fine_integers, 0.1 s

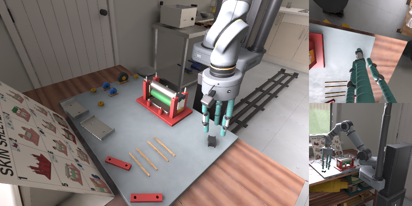R 487 308 72, -9 12 -99, -81 57 14, 45. Base. Camera 914 474 467, -54 -60 -60, -76 65 3
48685,30794,7177,14195,-27671,-2275,4481,0,0,0

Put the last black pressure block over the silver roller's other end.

48464,30592,6877,16817,-26481,-402,4481,6,2,0
